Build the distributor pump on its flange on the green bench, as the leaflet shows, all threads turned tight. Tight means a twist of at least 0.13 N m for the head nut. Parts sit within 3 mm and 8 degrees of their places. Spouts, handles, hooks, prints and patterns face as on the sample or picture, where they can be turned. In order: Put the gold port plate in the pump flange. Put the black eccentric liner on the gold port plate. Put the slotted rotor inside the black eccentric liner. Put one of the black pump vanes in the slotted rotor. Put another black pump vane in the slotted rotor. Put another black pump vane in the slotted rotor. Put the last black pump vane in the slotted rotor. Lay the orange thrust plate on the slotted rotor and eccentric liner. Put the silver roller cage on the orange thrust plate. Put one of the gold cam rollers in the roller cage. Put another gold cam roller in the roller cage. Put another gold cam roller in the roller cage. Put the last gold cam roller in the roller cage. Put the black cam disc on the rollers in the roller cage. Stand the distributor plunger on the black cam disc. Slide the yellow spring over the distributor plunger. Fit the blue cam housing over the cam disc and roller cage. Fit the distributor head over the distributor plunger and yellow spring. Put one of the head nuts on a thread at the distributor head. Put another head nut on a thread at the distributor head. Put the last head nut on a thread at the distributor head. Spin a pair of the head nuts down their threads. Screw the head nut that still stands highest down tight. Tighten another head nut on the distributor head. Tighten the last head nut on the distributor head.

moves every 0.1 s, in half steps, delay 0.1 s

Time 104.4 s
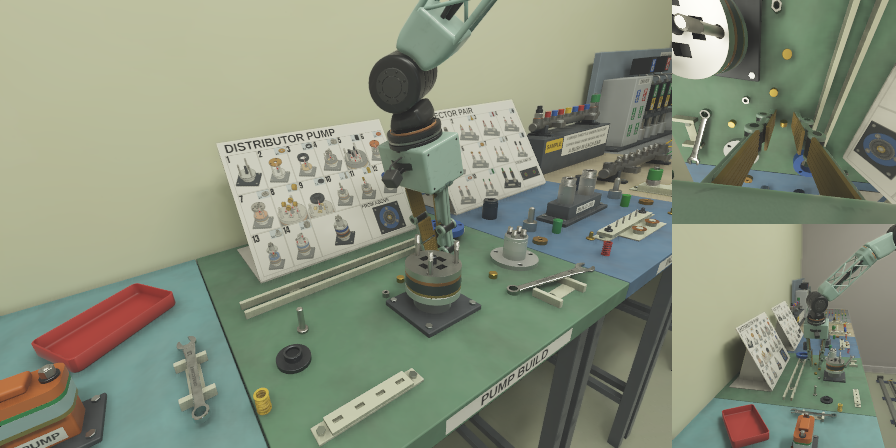C523 R544580399524596515448500586033e590425321

R500508500489500517500
R505506502481500528500
R505504502482500530500
R506500503483502527500
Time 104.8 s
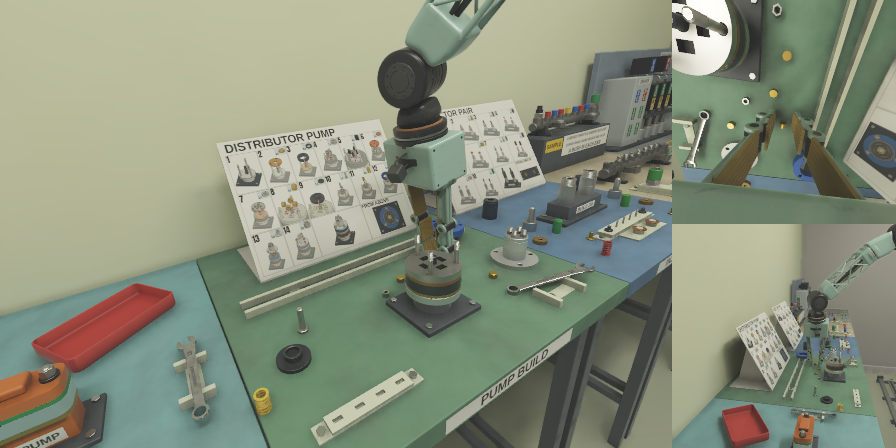C523 R544581399514599508448500585033e593424323

R505498504485502524479
R504498503490500515500
R502500499495500507500
R500500500
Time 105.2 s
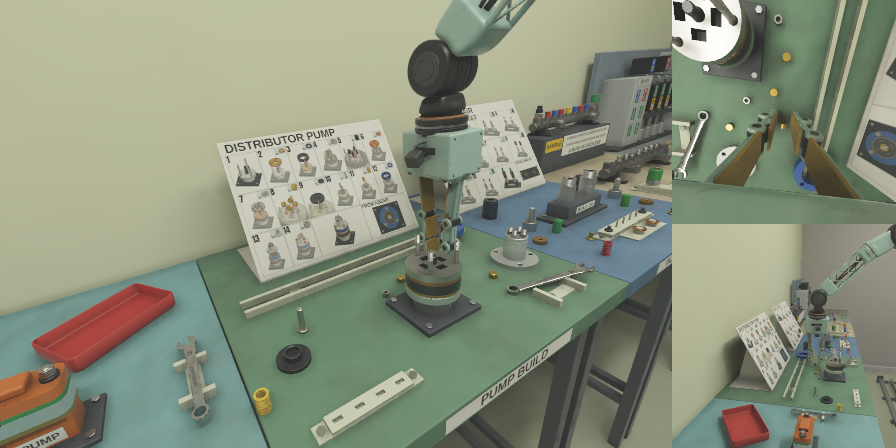C523 R545580399500600500448500586020e601422326

hold
hold
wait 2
R499480498
R498458496
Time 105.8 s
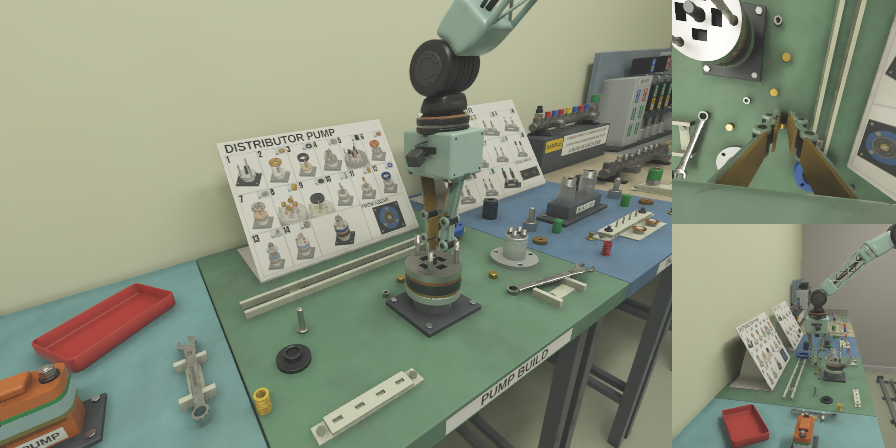C523 R545580399500600500449500586014e602422327

R496428484
R492414468
R484406445502500499500
R477414424503500501500
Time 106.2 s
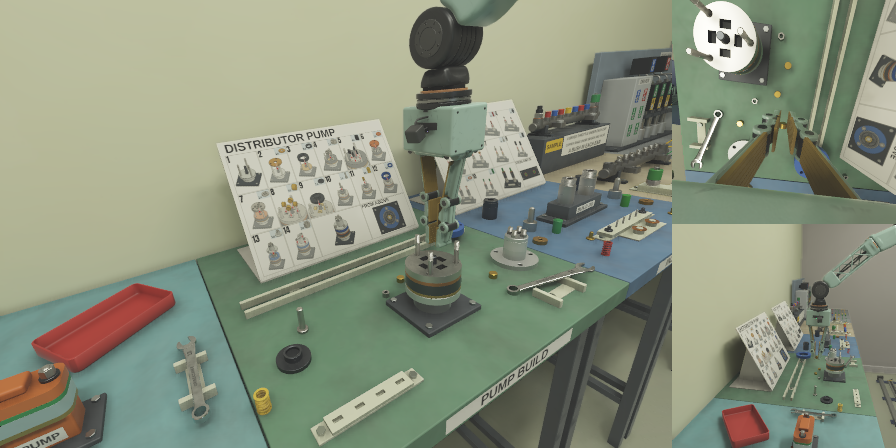C523 R544567396499600500449500586014e605416320

R470428405
R469440399501498502500
R469456399
R473468406500500500500
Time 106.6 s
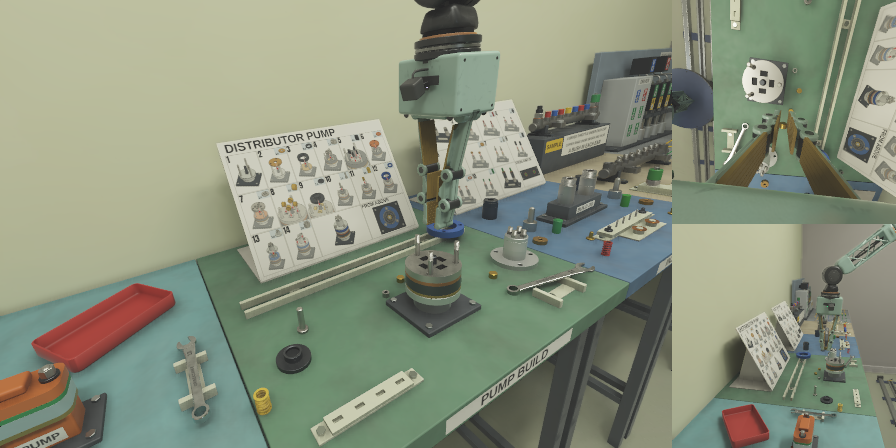C523 R538551378498600503448496586014e609405303

R478490433498500501500
R487514455
R494540480
R496558493
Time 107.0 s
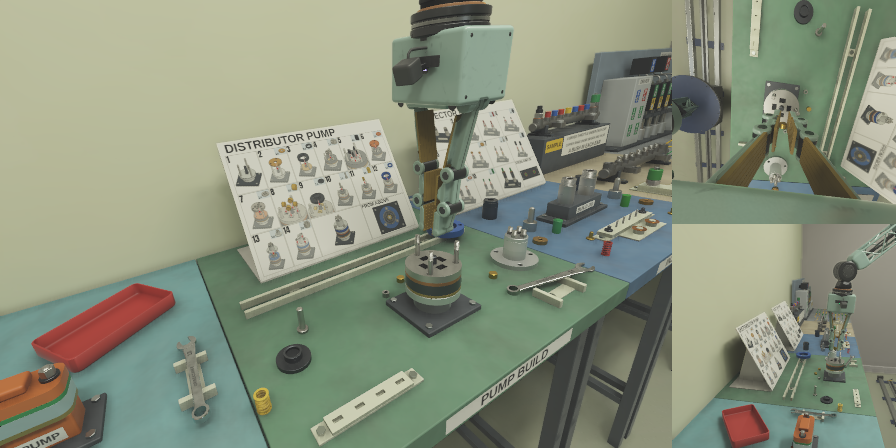C523 R534548363498600505448495585014e610400293

R498548501498500501500
R501528502
R502510499
hold
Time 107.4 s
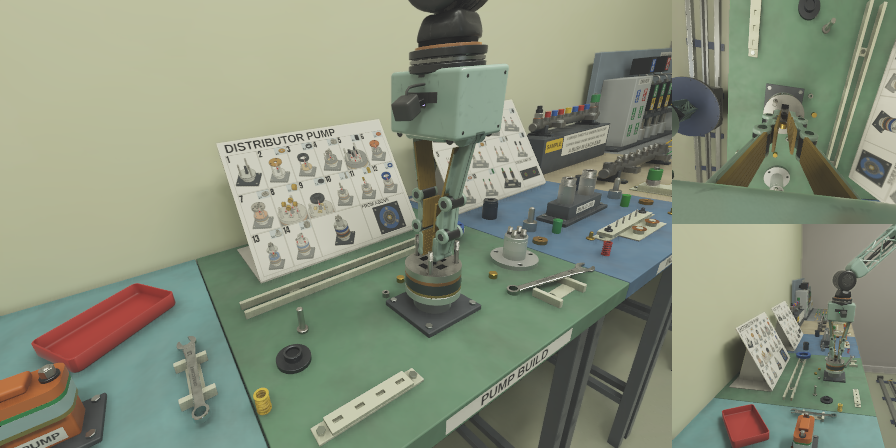C523 R533557362498600504448496585014e606403296

hold
hold
R497502499
R497506499
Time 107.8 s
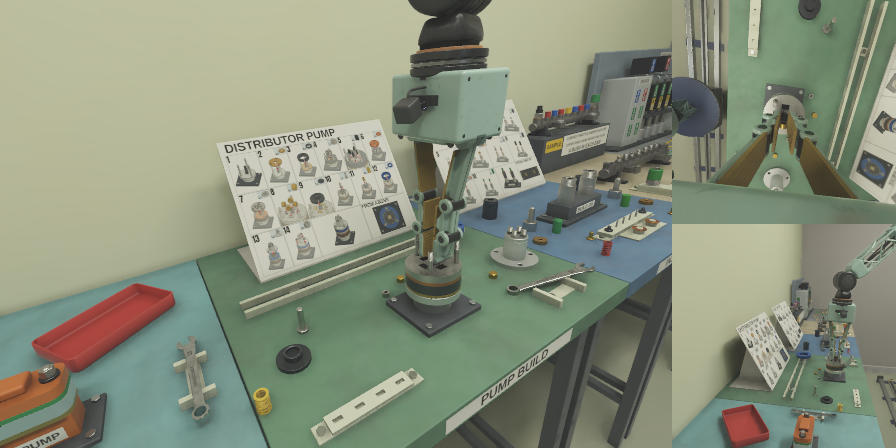C523 R533558362497600504448496585014e606403296

R497508499
R500508500
hold
R503504501
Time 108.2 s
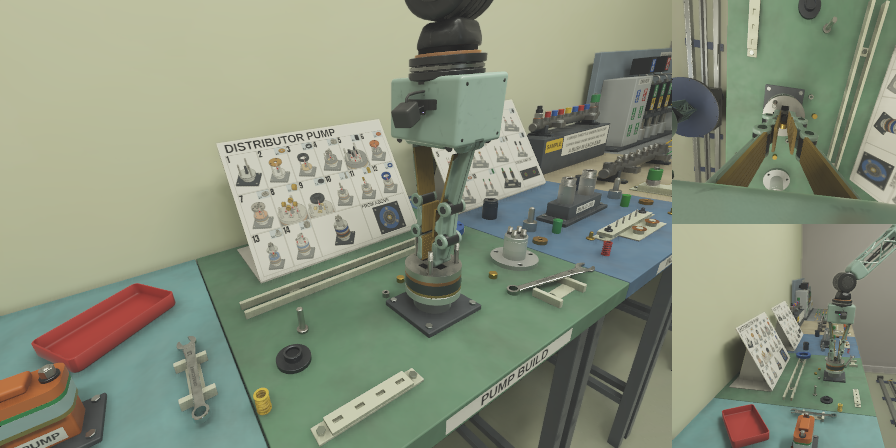C523 R533559362497600504448495585014e606404296

R505506502
R506506503
hold
hold
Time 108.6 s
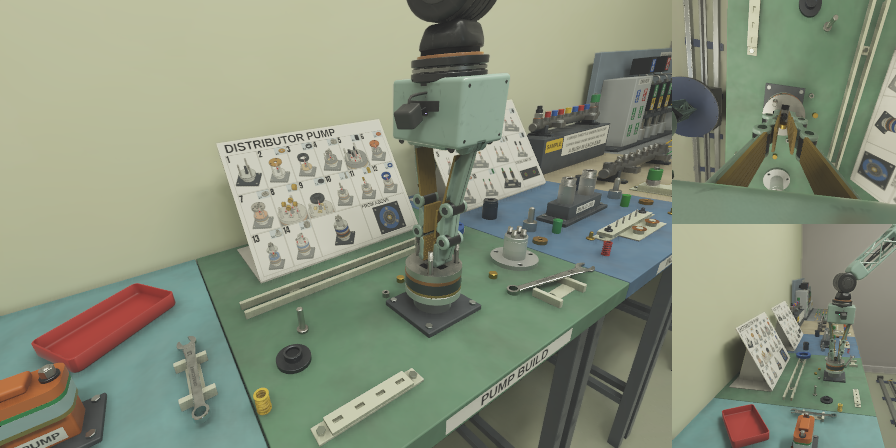C523 R534560362497600504448495585014e606404297

hold
R497500499
hold
R499500498
hold
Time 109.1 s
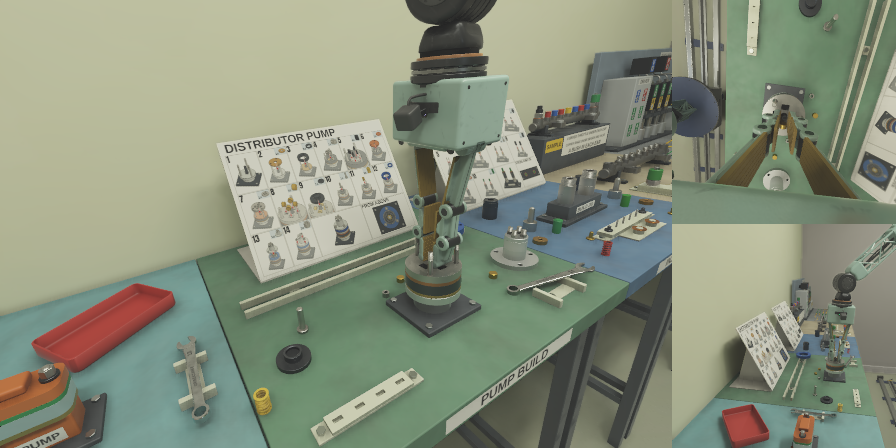C523 R533560362497600504448496585014e606404297

hold
R500500500500500500505
hold
hold
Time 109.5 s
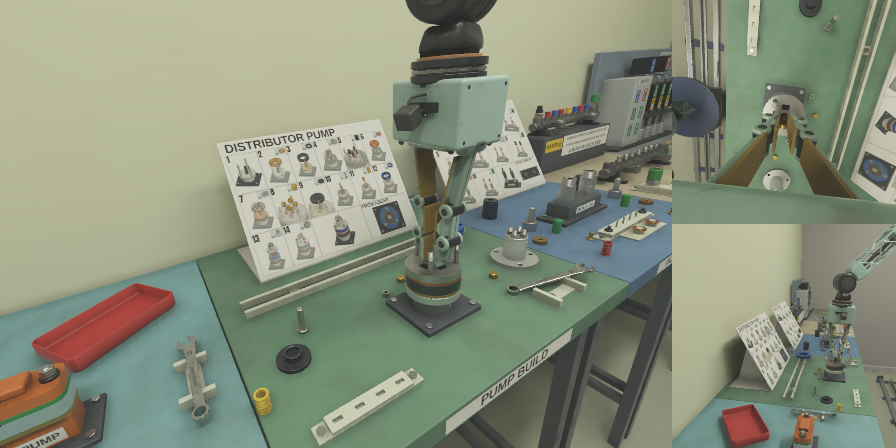C523 R533560362497600504448495585014e606404297

hold
hold
hold
R498478501
R498456501
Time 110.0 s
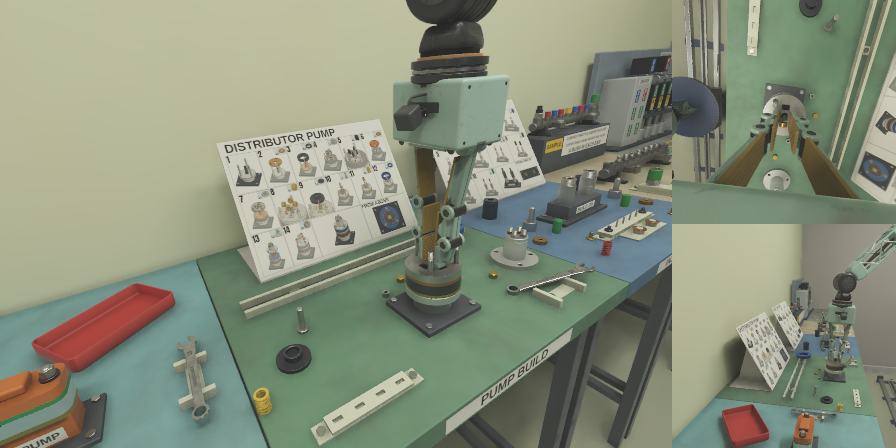C523 R533560362497600504448496585019e606404297

R503440501500502500500
R507448505499512498500
R526460520499542498500
R545474533497574499514
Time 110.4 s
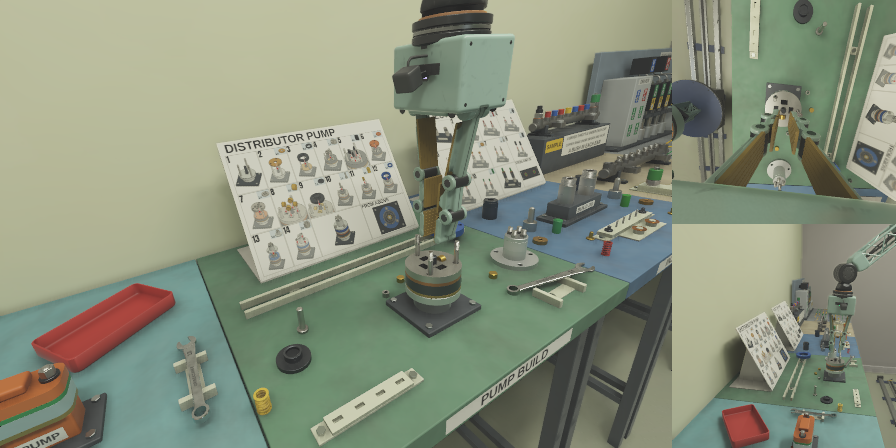C523 R534549363498600504454495589019e610401293

R557490540497592499500
R558500541497594499500
R558506541497594499500
R558510541497596499500
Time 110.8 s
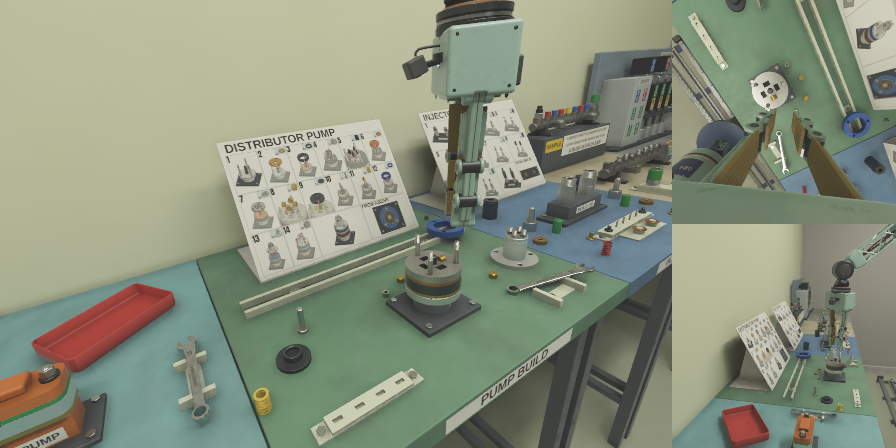C523 R546546371500600503518498598033e615399296

R558520541497596499500
R558534541499596498500
R555550539500588500500
R542564532500570500500
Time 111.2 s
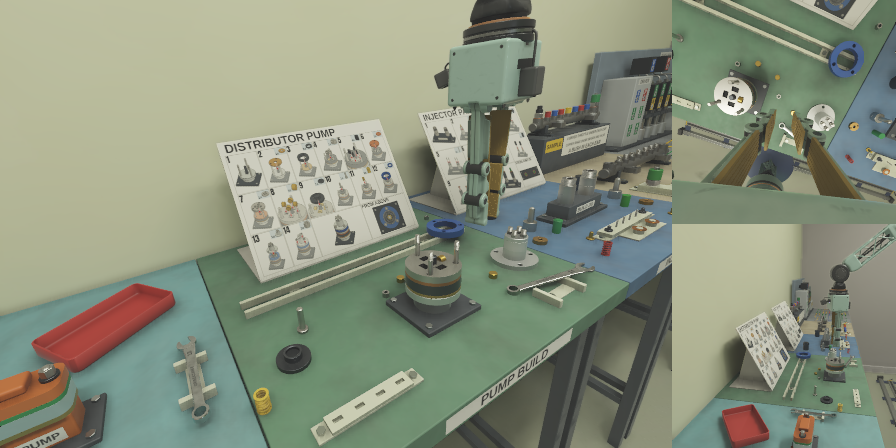C523 R558552380500600500577500564033e619401302

R532574522500550500500
R517578511502530499500
R510570506504516498500
R504546503
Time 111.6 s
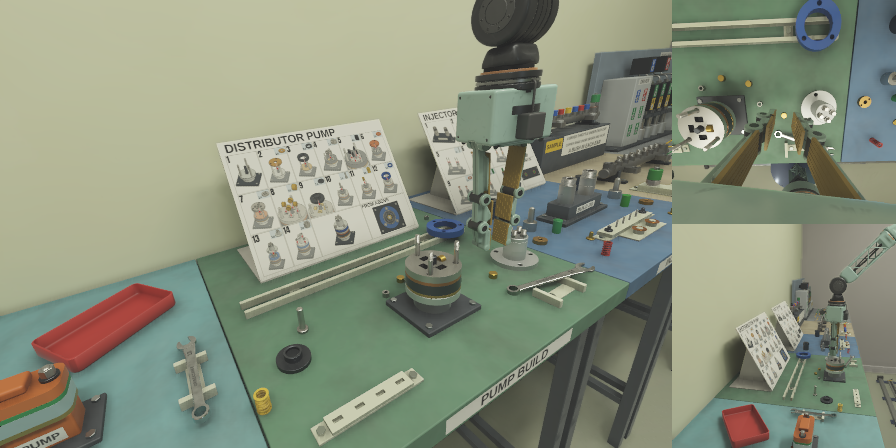C523 R564567384499600499594501535033e618405311

R500524500
hold
R500504500500500500500
R500500500
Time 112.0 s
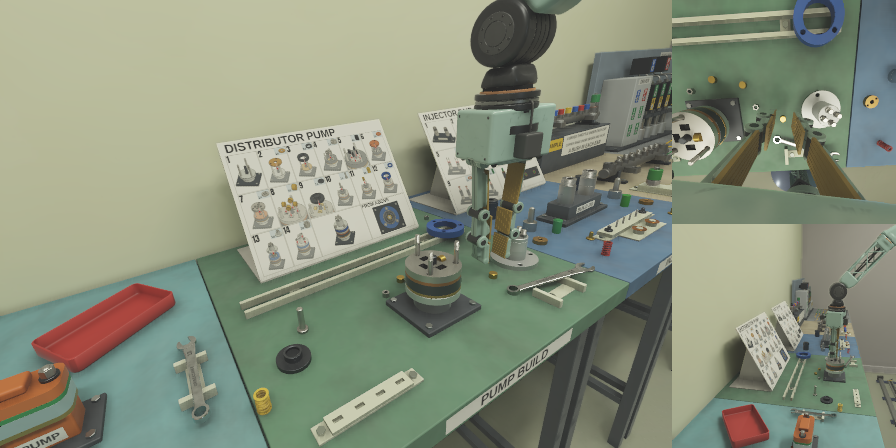C523 R565572384500600500594500534033e616407313

hold
hold
hold
hold
hold
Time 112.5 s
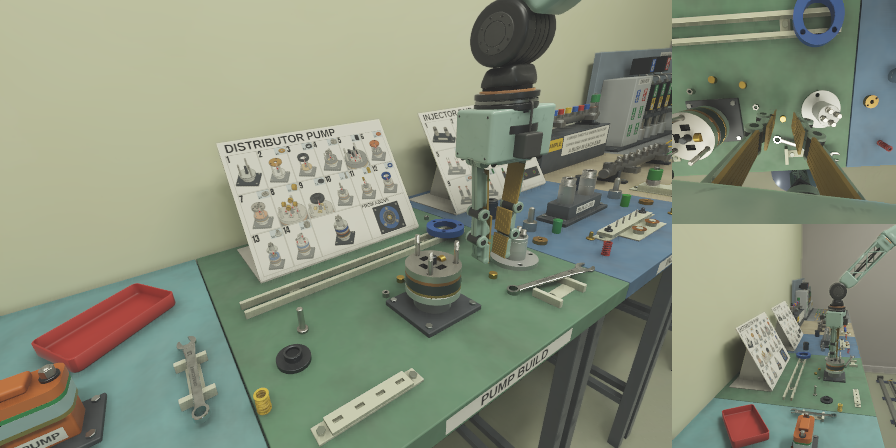C523 R565572384500600500594500534033e616407314

R500516500
R500532500
R500540500
R500532500500500500479
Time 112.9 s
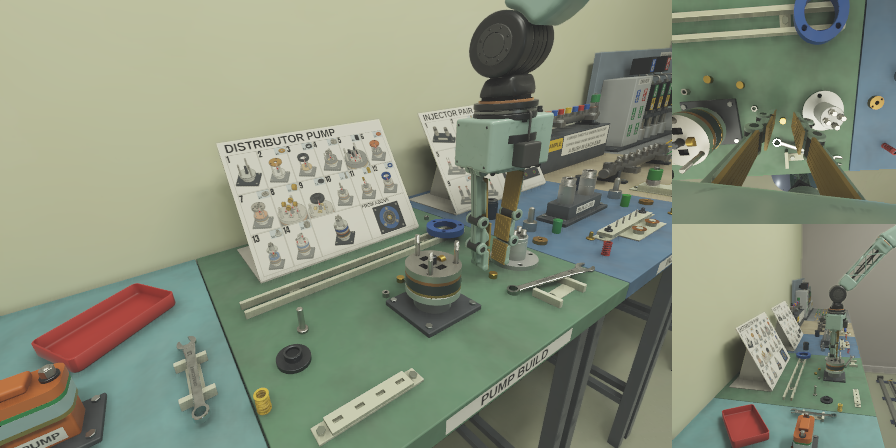C523 R565577384500600500594500534033e614409315

R500518500
hold
hold
hold
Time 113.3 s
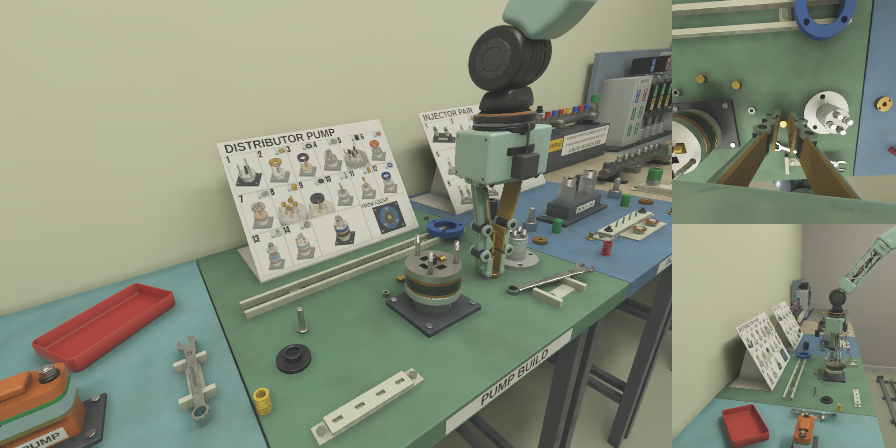C523 R565580384500600500594500534014e613411317

hold
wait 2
R500480500
R497456499
R495422496500504500500
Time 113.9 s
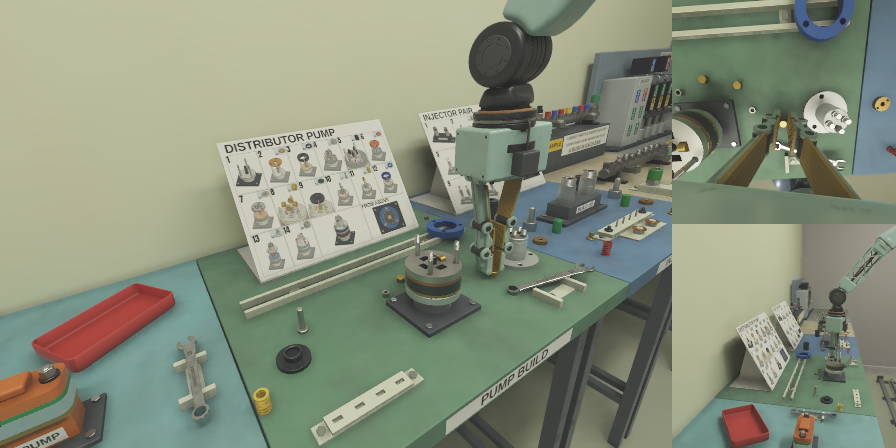C523 R565577384500600500594500534014e613410317

R489404492500512500500
R482396483500522500500
R468402474498534501500
R452418460498550501500
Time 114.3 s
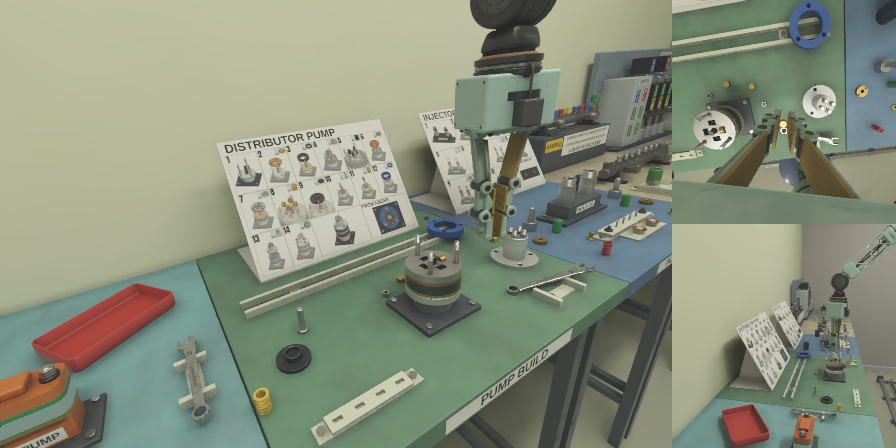C523 R562558381500600501597500523014e619403307

R441432450499564503500
R436454443499570503500
R439476444499570503500
R435492446497568504500
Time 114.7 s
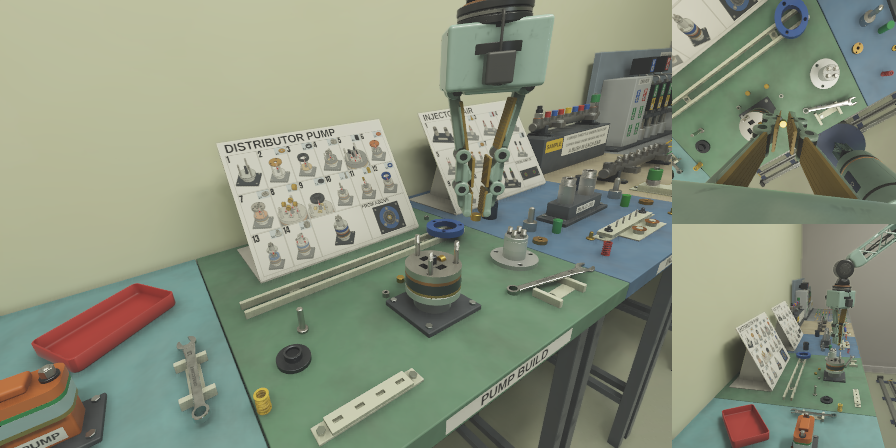C523 R550545371499600502597502477014e619398296

R438498447497568504500
R438502447500568504500
R439506449500564504500
R446512454500558504500
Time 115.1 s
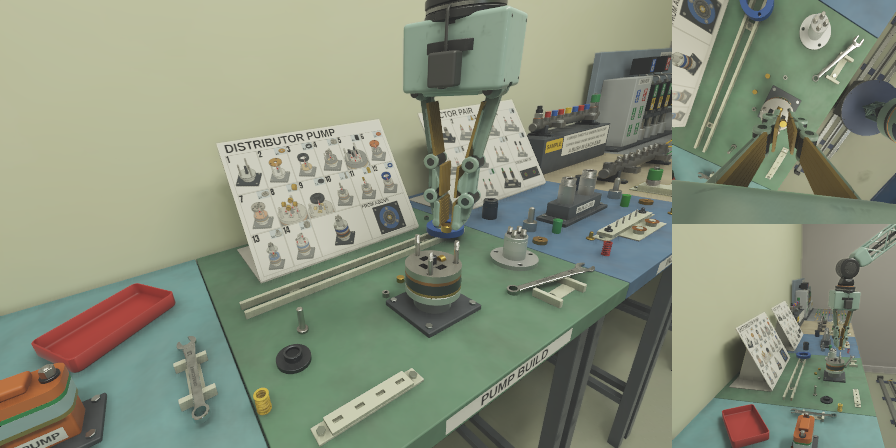C523 R537545360498600503575504434014e614398291

R456520464499548503500
R474528477499530503500
R491528491
R503518501
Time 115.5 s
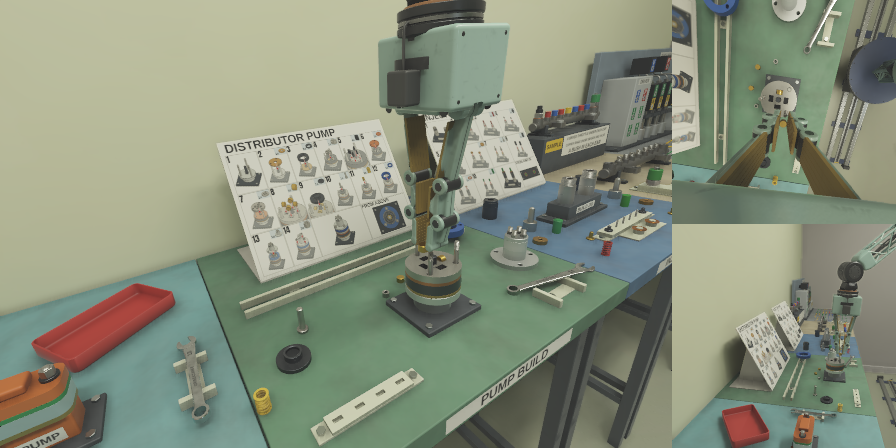C523 R529549353499600505552505415014e608400288

R509506504
R512500505
R510498506
R510500506
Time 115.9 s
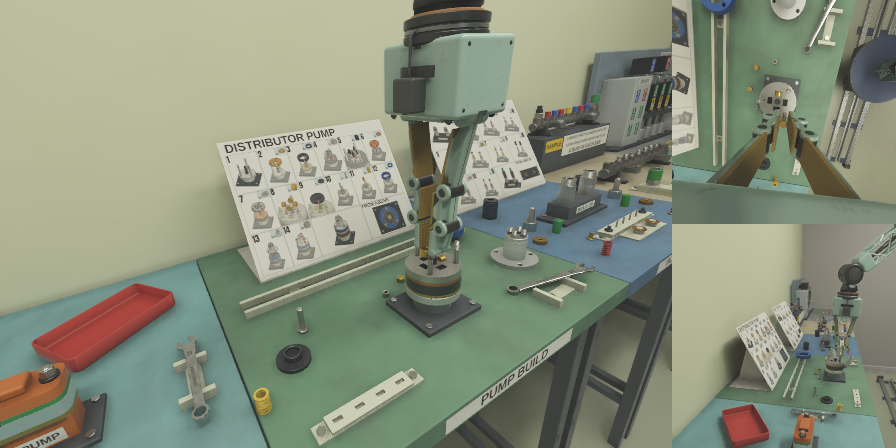C523 R530550354497600504552505415014e608400289

R510500506
R510502506
R508504507
R508506507
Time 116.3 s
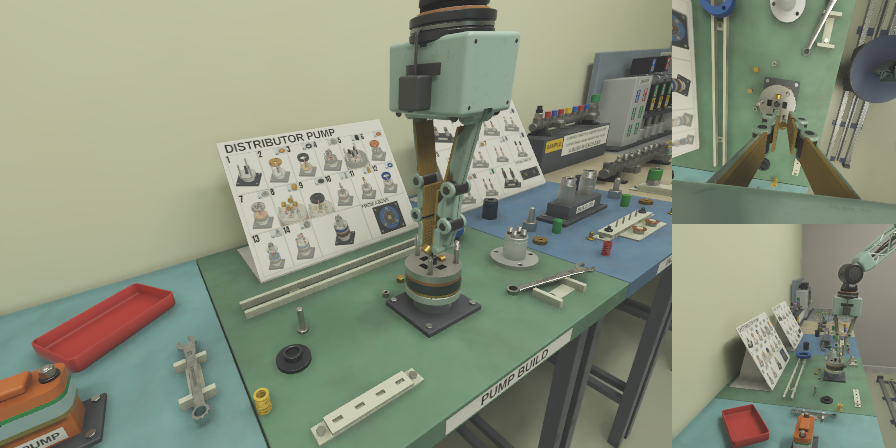C523 R532550355497600504552505415014e609399289

R506508506
hold
R502504504
R501496506
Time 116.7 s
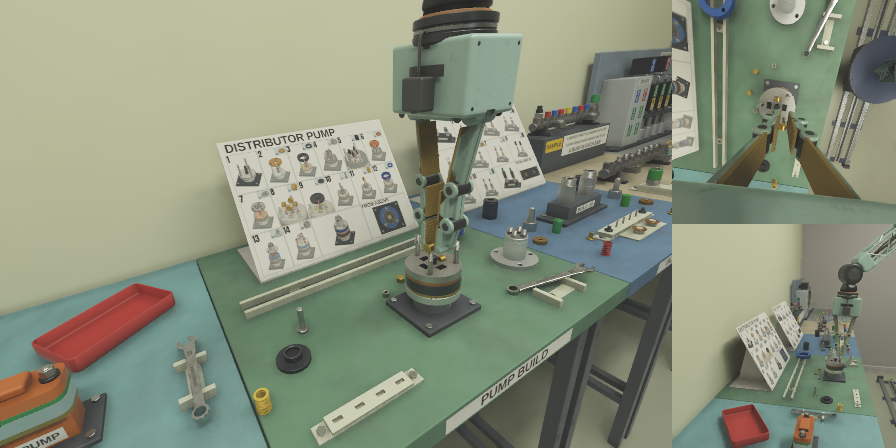C523 R532550356497600504552505415014e610399290

R501488511
R498492522
R496508531
R496532527
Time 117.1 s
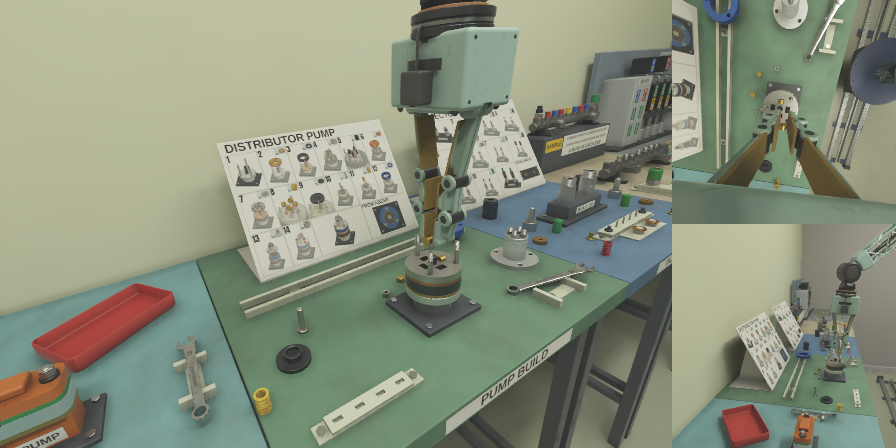C523 R532549359497600504552505415014e610400291

R499546512
R501540502
R500526500
R500508500
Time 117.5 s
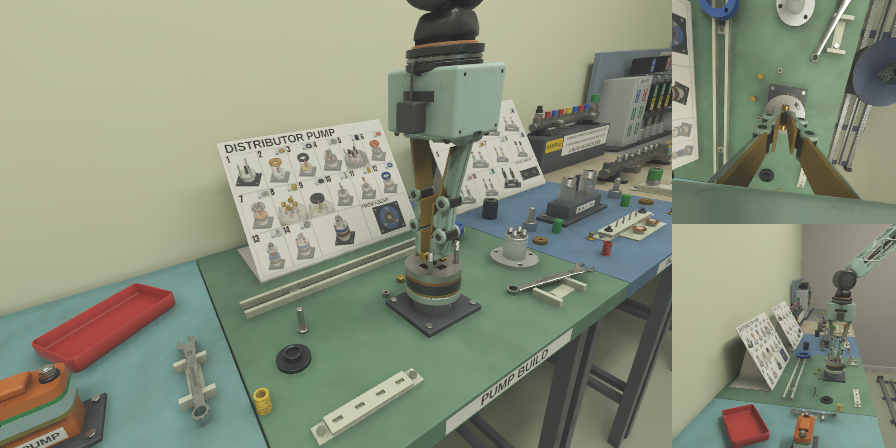C523 R532557361498600504552504415014e606403295

R500502500
hold
hold
R501502502
R504506503
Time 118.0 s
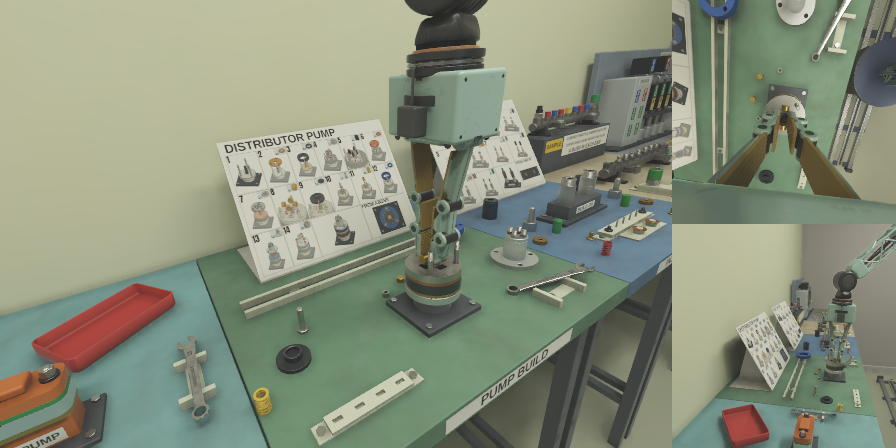C523 R532558361498600504552505415014e606403296

R504508503
R501508502
R497506499
hold
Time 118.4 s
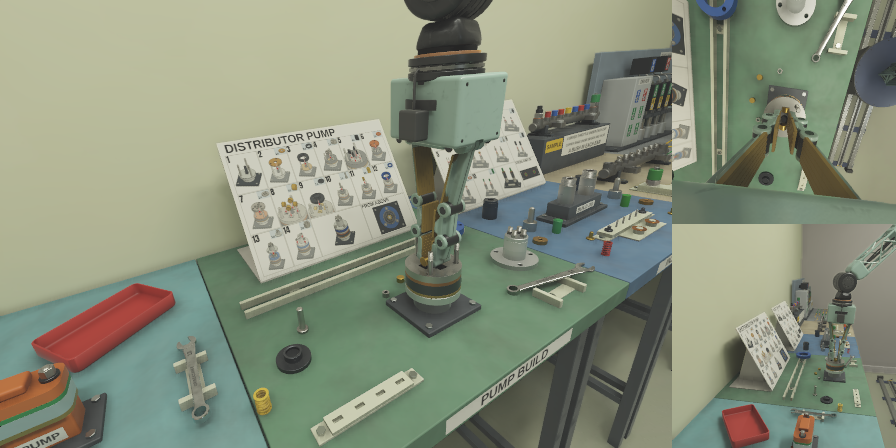C523 R533559362498600504552505415014e605404296

R496502497
R496502497
hold
hold
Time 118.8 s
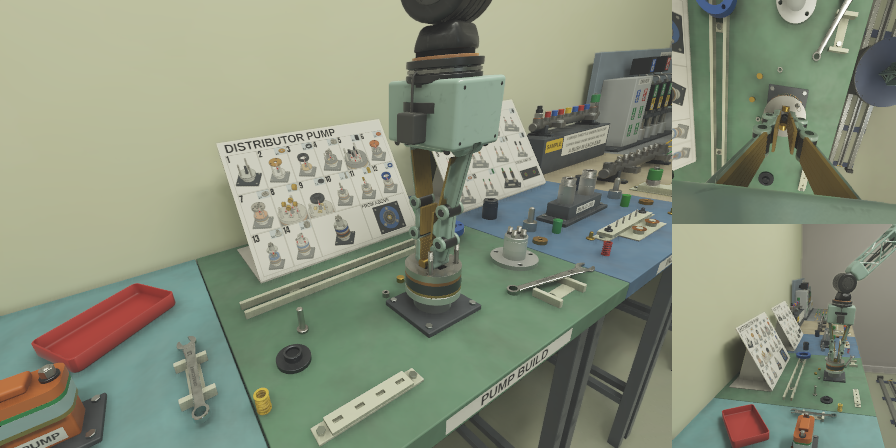C523 R532560361498600504552505415014e605404296

hold
R500500500
hold
hold
R500500500500500500505
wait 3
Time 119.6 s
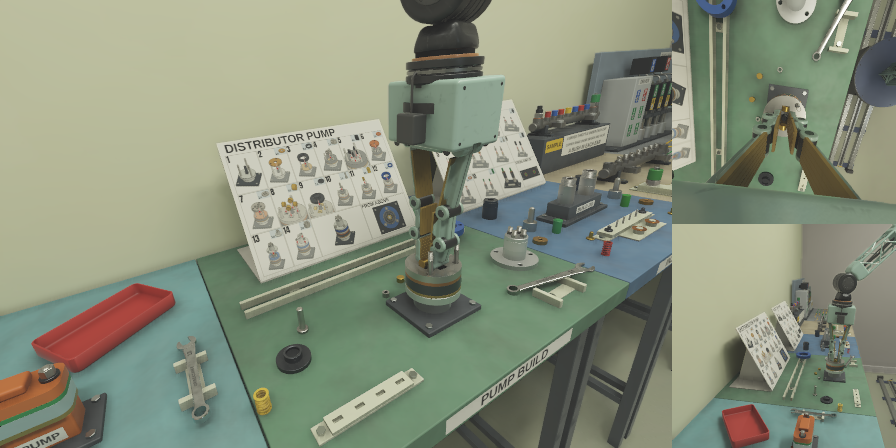C523 R532560361498600504552505415018e605404296

hold
hold
hold
hold
R501480502
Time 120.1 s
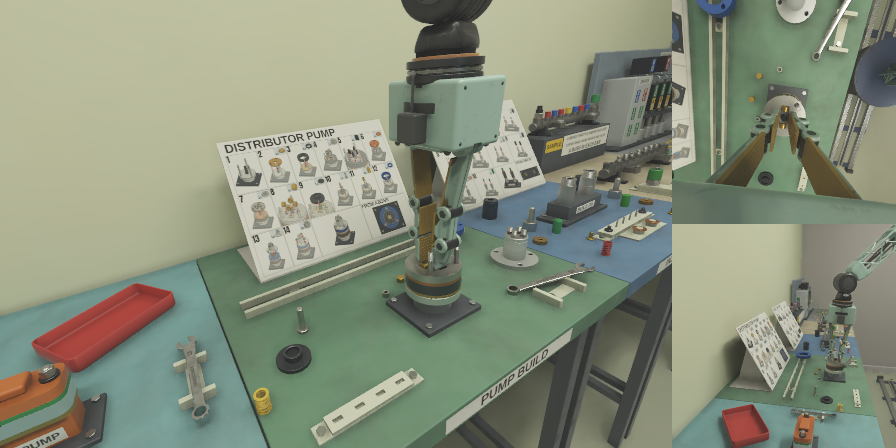C523 R532560361498600504552505415019e605404296

R501458502
R502440504500498500500
R500444509500492500500
R504460529497468499500
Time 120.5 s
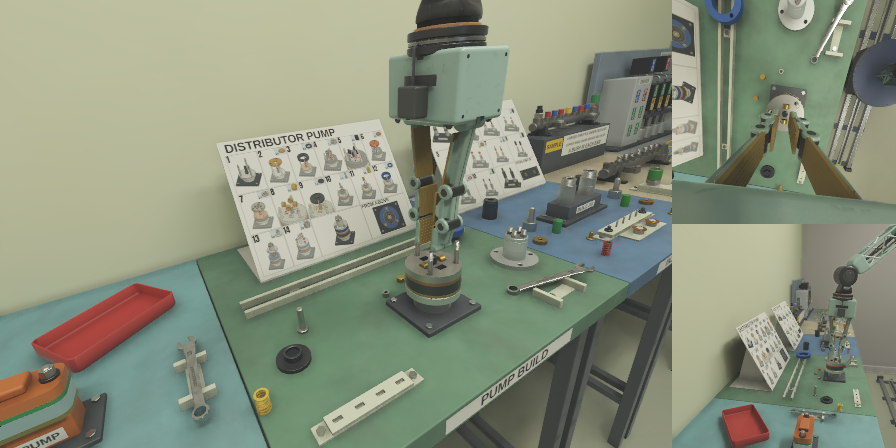C523 R532551362497600505553505416019e608402294

R508476550496444497514
R511494564496430497500
R511502564498428496500
R512508566501428497500
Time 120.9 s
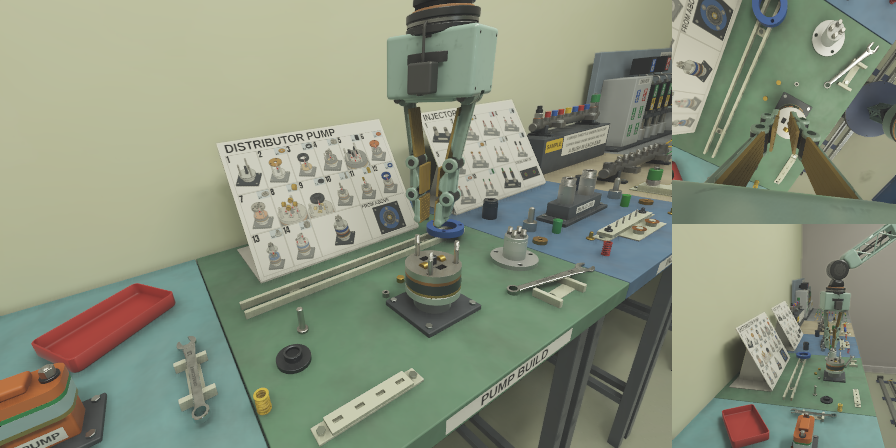C523 R534546372497600501582503443024e610403298

R511524567501426497500
R513542568501424497500
R510564558501436497500
R508572541502454499500
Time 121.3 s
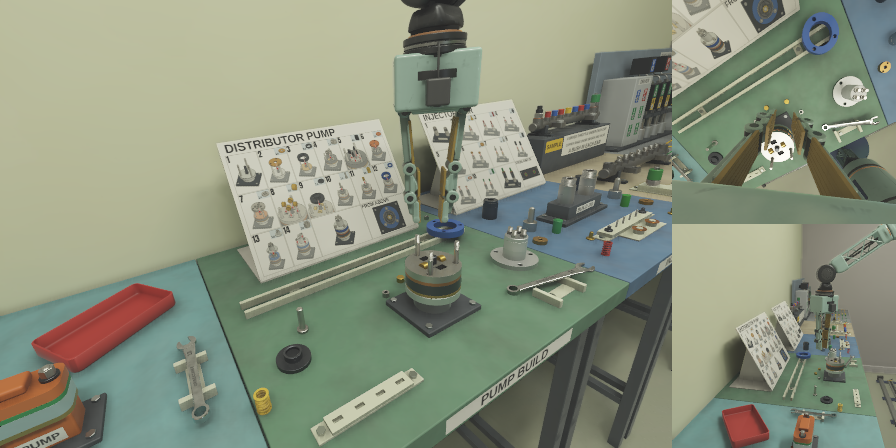C523 R537553386499600499600501494033e607409309

R504578525504472498500
R503578514504484500500
R500562504
R500538500503498501500
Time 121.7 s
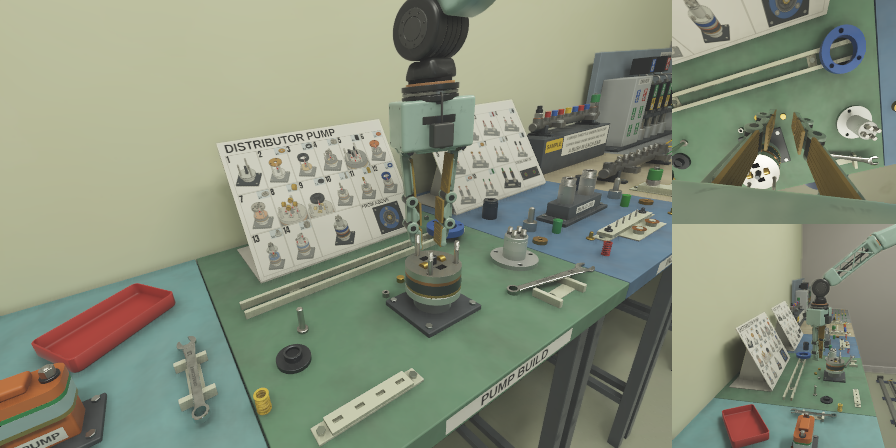C523 R538569391500600499599500513033e602416318

R499516498
hold
R501500497
hold
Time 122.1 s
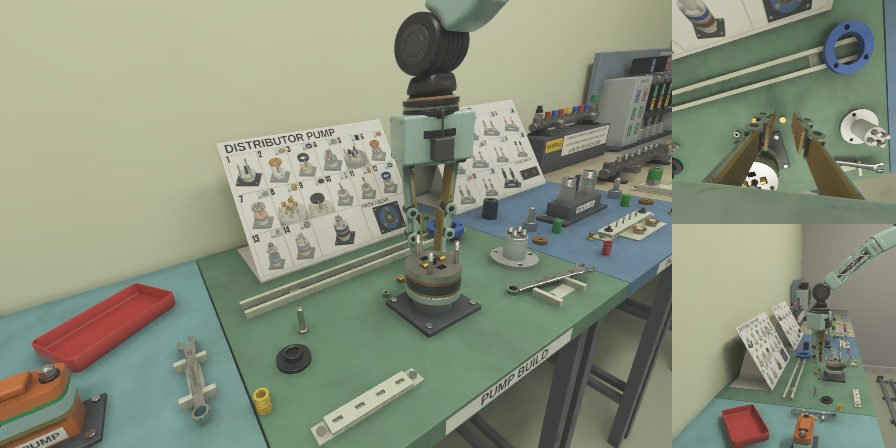C523 R538572391500600500599500514033e600418319

hold
hold
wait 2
R498516501500480500500
R494532501500464500500
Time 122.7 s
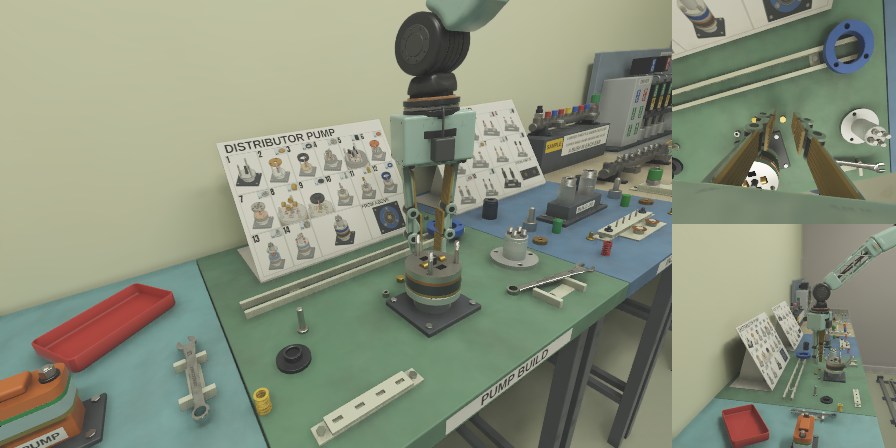C523 R538572391500600500599500514033e600418319

R494540501500468500500
R497532499500484500479
R500518500500494500500
hold
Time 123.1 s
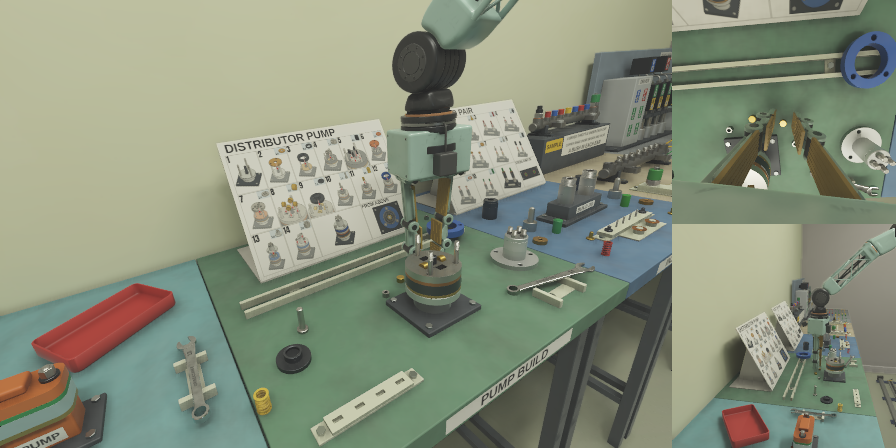C523 R537579391500600500594500533033e598421322

R500498500
hold
hold
R500504500
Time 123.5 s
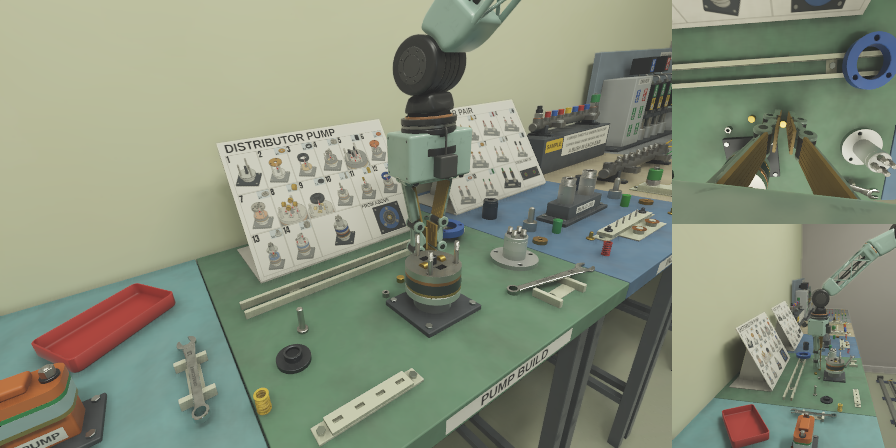C523 R537579391500600500594500533012e598421322

hold
hold
R500504500500500500521
hold
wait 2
